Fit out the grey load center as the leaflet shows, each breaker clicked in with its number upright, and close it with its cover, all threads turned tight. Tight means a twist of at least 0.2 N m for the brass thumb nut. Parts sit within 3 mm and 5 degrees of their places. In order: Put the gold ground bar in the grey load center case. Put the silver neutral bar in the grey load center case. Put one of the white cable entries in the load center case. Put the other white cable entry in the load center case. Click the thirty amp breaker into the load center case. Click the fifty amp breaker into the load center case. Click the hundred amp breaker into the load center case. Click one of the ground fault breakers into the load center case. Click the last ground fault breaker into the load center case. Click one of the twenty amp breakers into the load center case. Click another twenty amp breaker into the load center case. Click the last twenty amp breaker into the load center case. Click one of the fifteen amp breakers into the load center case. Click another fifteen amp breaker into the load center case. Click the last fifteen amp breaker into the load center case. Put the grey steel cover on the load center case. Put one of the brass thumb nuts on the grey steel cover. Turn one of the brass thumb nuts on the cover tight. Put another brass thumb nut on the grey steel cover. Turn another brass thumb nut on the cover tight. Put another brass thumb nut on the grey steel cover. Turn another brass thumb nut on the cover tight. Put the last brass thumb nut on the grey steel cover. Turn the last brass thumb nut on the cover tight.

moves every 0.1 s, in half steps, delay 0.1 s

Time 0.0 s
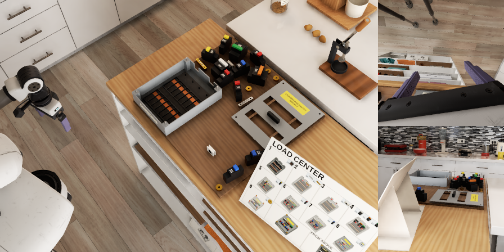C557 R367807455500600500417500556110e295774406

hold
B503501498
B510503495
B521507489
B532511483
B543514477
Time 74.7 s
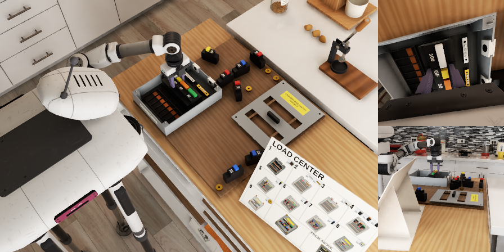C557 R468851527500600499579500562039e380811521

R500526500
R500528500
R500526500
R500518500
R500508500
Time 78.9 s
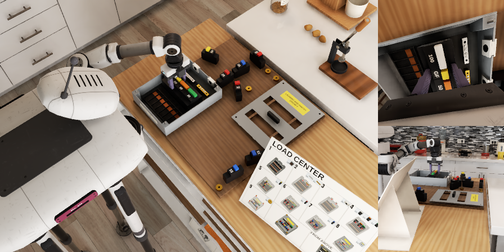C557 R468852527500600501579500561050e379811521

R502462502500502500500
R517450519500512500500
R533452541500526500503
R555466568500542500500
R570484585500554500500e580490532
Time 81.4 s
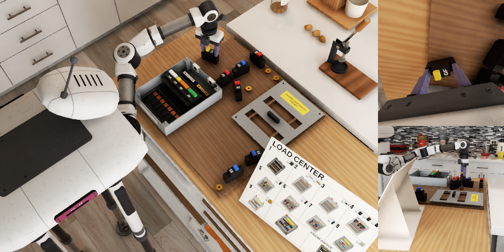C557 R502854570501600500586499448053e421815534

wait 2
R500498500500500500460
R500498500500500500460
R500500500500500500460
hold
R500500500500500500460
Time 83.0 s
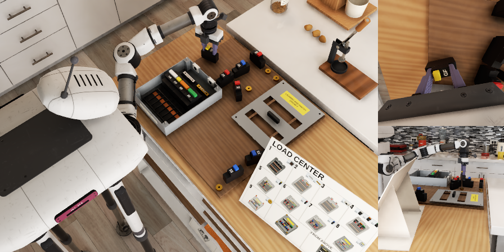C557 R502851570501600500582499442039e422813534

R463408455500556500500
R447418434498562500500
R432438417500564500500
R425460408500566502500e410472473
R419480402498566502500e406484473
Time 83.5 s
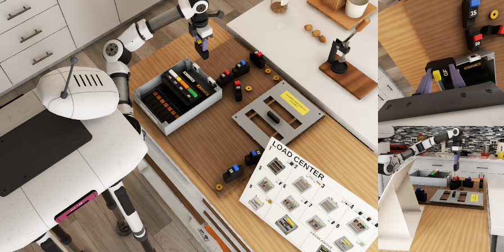C557 R492831557501600500545500411039e412805530

R419492400498564502500e404488467
R419498398498564500500e406496465
R417500398498566502500e412502463
R417502398498566502500e413504459
R419510400498564502500e417510458
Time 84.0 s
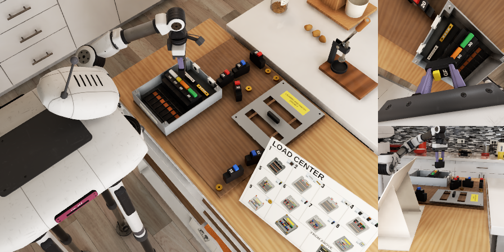C557 R472828532501600501488501401039e388802522

R423528404498564500500e417512452
R430548413498564502500e418514448
R449564436498560502500e435520459
R469572460498554502500e454522472
R485564481498544500500e475528490
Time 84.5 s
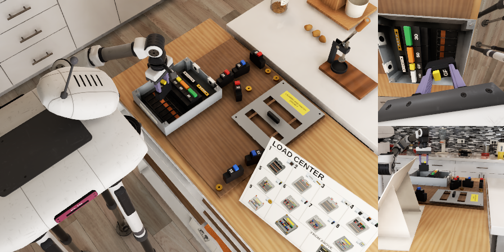C557 R454836510500600500437500422039e368805510

R492546493498530500500
R498524498500516500500
R500508500500506500500
hold
R500498500
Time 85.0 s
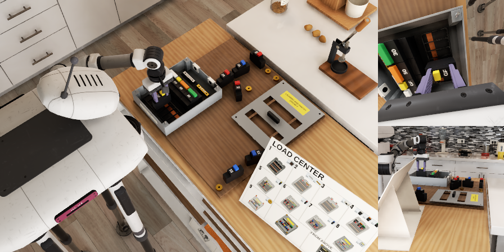C557 R452847507500600499421499439039e365811509

R500500500
R500504498
R502508498
R502512498
R500514500
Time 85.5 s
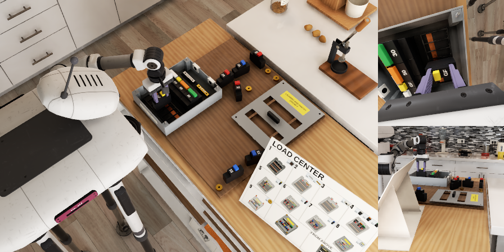C557 R452848507500600499421500439039e364811509

R500516500
R500516500
R500514500
R500514500
R500516500
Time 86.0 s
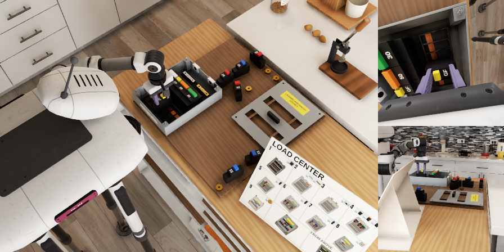C557 R452851507500600499421500439039e364813510

R500522500
hold
hold
R500512500
R500502500
R500498500
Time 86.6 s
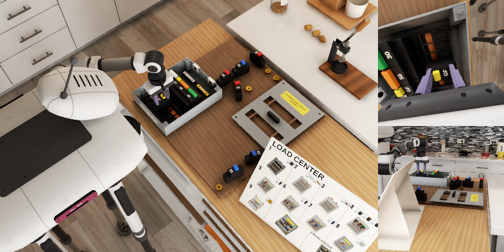C557 R452852507500600499421500439039e364813510

R500494500
hold
hold
R500500500
R500504500500500500511
R500506500
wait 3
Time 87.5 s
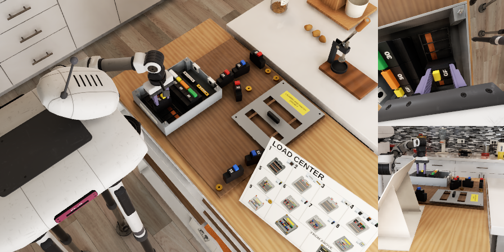C557 R452852507500600499421500439049e364814510

hold
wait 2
R498486500
R504466500500498500500
R528450504500492500500
R559446510500482500503e557434518
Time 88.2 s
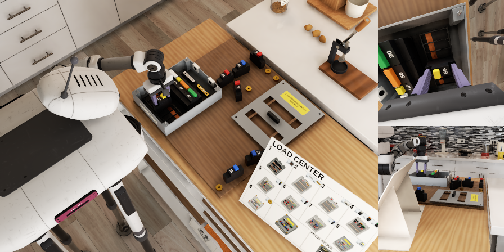C557 R452849507500600499421500439050e365812510

R597462517500470500500e591432537
R625482523500460500500e620452557
R641496525500452500500e639480569
R644500527500448498500e642490559
R645500525502446498500e643500547
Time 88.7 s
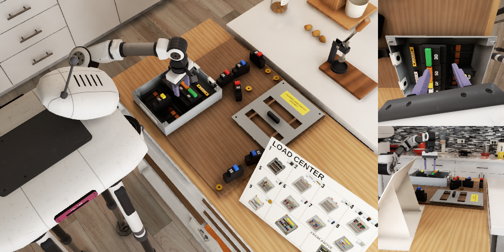C557 R477841512499600499441499419053e389800521

R645500525502444498500e640492529
R644502527500444498500e641506523
R640504527500444498500e635510512
R623510523502448498500e618508501
R601516520502454500500
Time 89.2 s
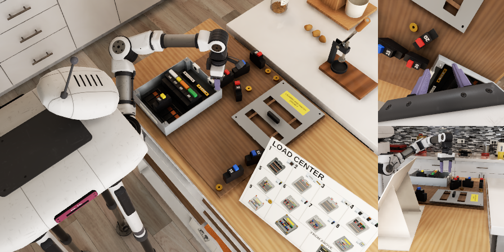C557 R513841518500600499485499401053e425800529

R567524513502464498500
R539530509502474498500
R516522505500486498500
hold
hold
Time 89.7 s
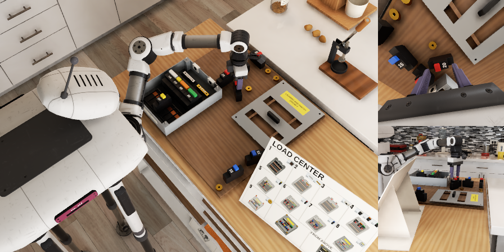C557 R529846521500600499514499401053e440801528

hold
R500514500
R500528500
R500538500
R500536500
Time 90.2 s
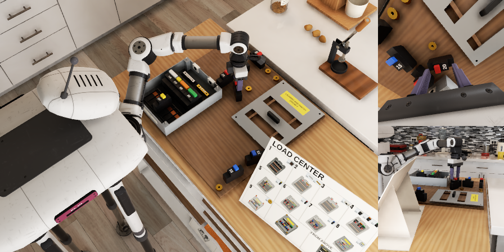C557 R529849521500600499514499401053e439802528

R500526500
R500518500
hold
hold
hold
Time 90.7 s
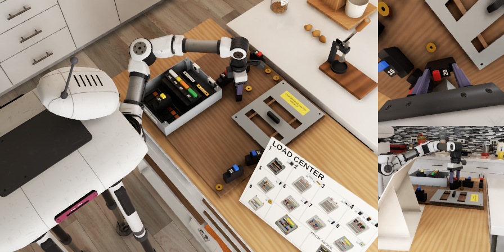C557 R529855521500600499514499401053e439805530

R500500500500500500460
R500500500500500500460
R500500500500500500460
hold
R500500500500500500460
R500500500500500500490
R500500500500500500490
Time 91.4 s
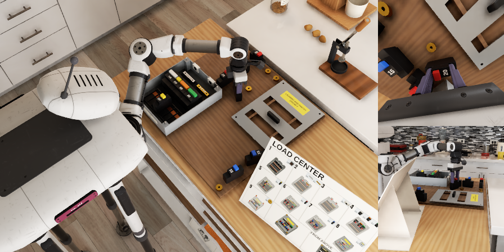C557 R529855521500600499514499401039e439805530

R500500500500500500490
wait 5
R500496500
R500486500500502500500
R498466500500506500500
R494444496500512500500
R481422491500522500500
R461410483502530500500
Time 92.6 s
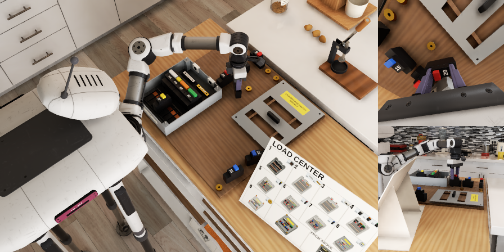C557 R528847521500600499508499400039e439802529

R432416471500534500500
R409432461500538500500
R393456454500540502500
R387476449500540502500
R384490447498540502500
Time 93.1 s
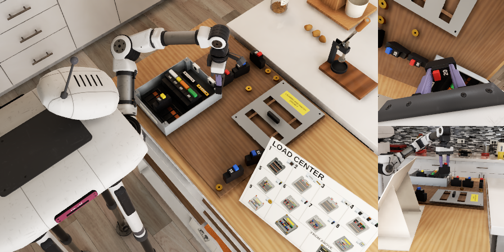C557 R508830512501600500476500403039e424796527

R381498449498540500500
R379502449498540502500
R380506447500540502500
R385524449500540502500e399526480
R395544454498540502500e386514463
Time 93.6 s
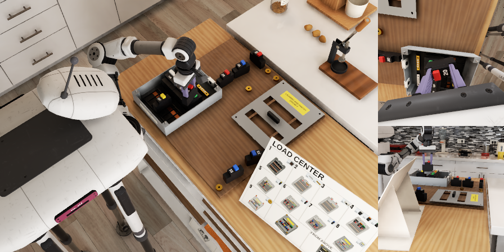C557 R478830499501600500444501417039e401803527

R422562466498536502500e412524471
R452568476498532502500e441532486
R479562490498526502500e465520489
R490546495498520500500e479512492
R496524498
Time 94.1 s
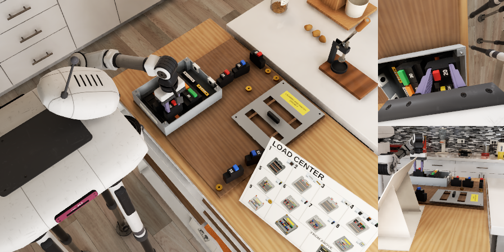C557 R464845492500600499423499436039e381809521

hold
hold
hold
R500504500
R500508500502500502500
R500514500
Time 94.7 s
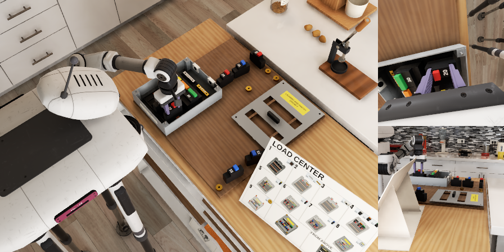C557 R463847492500600499421500438039e380810521

R500516500
R500518500
R500516500
R500514500
R500514500
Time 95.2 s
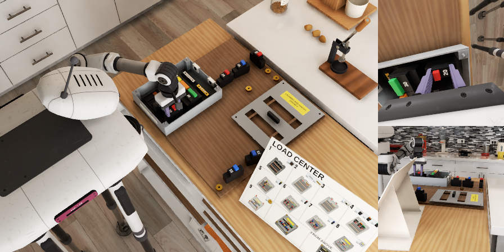C557 R463851492500600499421499438039e380811521

R500516500
R500522500
R500522500
R500520500
R500512500
R500502500
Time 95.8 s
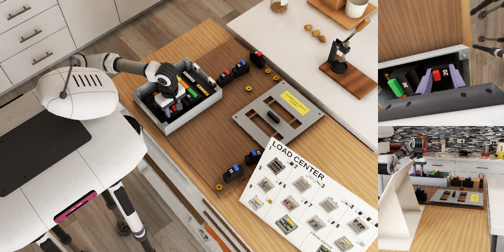C557 R464852492500600499421500438039e380812522

R500498500
R500494500
hold
hold
R500500500
R500504500500500500511
R500506500
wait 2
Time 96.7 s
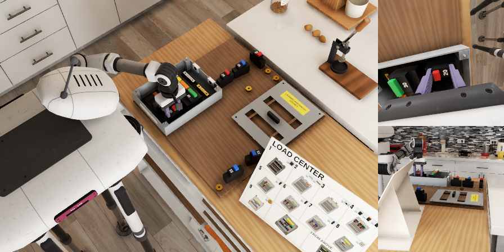C557 R464852492500600499421500438039e380812522

hold
hold
hold
hold
R498498498
R498488498
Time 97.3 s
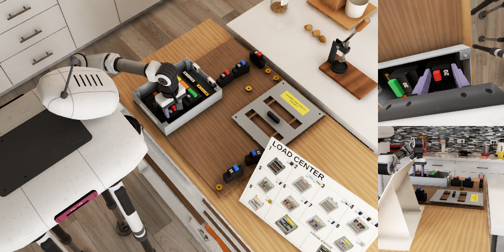C557 R464852492500600499421500438050e380812522

R498476500
R504466504
R525460520
R549460540500502500503
R574474562
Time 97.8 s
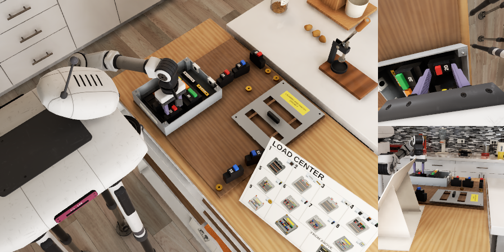C557 R465846493500600499421500438050e382809522

R589488575e572482523
R596498579500502500500e578486524
R596500579
R598500580
R598502582502502498500
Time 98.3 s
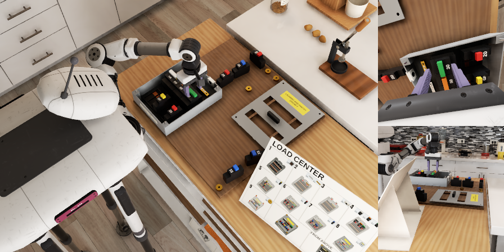C557 R484842509500600498420499440050e401805528

R596502581
R594504579502502498500
R583508570
R568514557502502500500
R547520538
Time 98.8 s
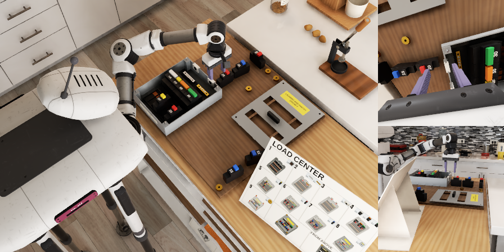C557 R510842531500600499419499441053e423806532

R528522522502502498500
R513516511
hold
hold
hold
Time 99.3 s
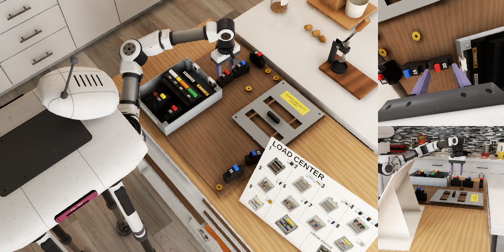C557 R517846537500600499419500442053e429808532

R500514500
R500528500500498500500
R500536500
R500534500
R500526500
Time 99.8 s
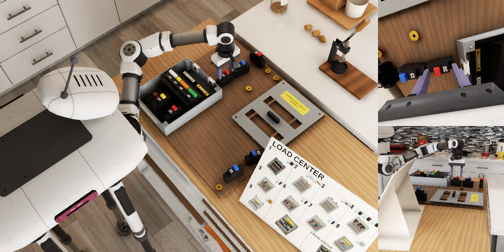C557 R517852537500600500419500441053e429810533

R500518500
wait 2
R500500500
hold
R500500500500500500460
R500500500500500500460
R500500500500500500460
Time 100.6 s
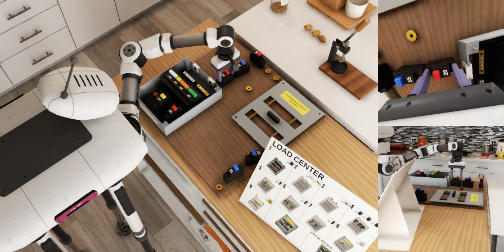C557 R517855537500600500419500441053e428812533

hold
R500500500500500500460
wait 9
R500482500
R498458498
R494430496
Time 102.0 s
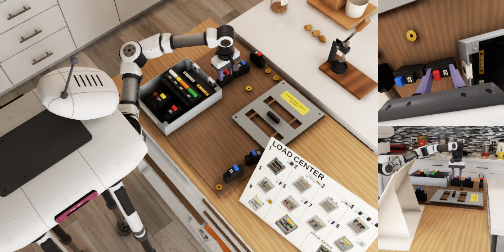C557 R517854537500600499419500441039e428812533

R484414493
R459406487
R432410477
R406432467500498500500
R391458462
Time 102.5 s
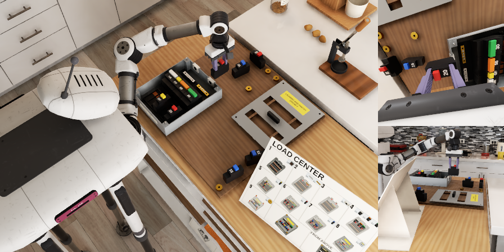C557 R509833534501600500419500441039e423802530

R381480459
R377492457
R377500457498498502500
R377502457e382514463
R377502457e376494439
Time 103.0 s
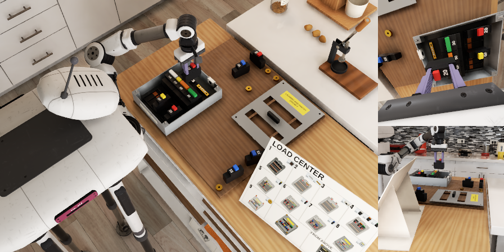C557 R480827524501600500420501440039e396802525

R379502457500498500500e379502433
R393506462e397510434
R412514469e413508433
R441520480e438504447
R465522487
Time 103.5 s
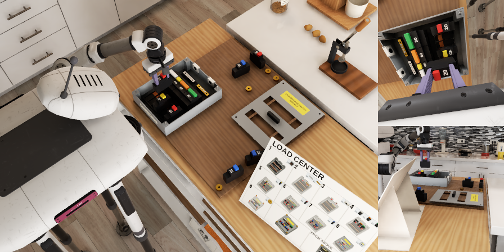C557 R455828514501600501421501439039e368803509

R484516495
hold
hold
R500500500
hold
R500504500
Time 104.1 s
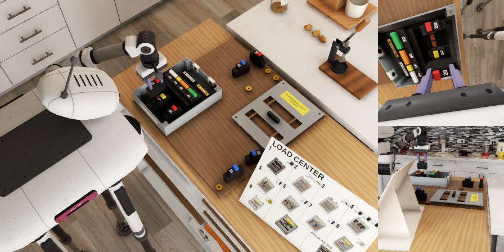C557 R448832512501600500421501439039e363805505

R500510500
R500520500
R500526500
R500528500
R500528500
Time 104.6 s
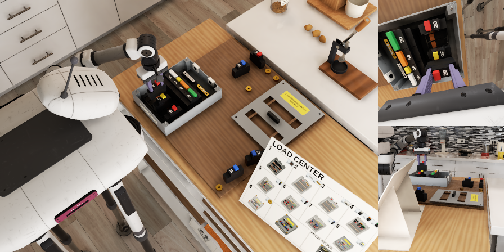C557 R448837512501600500421501439039e363807506

R500518500
hold
hold
hold
R500510500e497492492
R500524500e493486483
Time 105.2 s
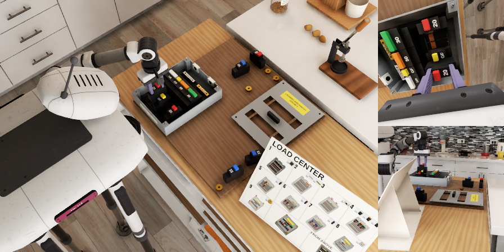C557 R448840512501600500421501439039e362809506

R500534500e490484479
R500536500500498500500e491494487
R500532500e494504496
R500528500e496510500
R500522500
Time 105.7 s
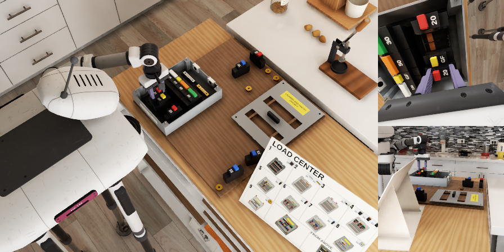C557 R448848512501600500421500438039e360807503

R500518500
R500514500
R500514500
R500516500
R500522500
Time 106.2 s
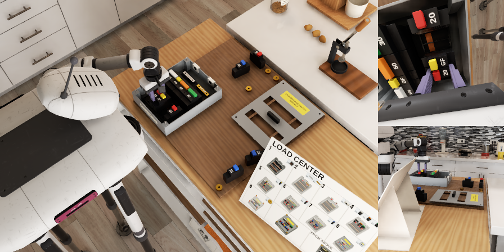C557 R448851512501600500421501438039e359809503

hold
hold
R500510500
R500502500
R500498500
R500494500
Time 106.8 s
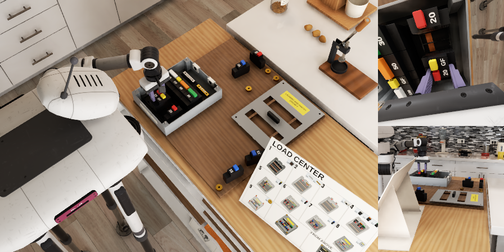C557 R448852512501600500421501438039e359810503

hold
hold
R500500500
R500504500500500500511
R500506500
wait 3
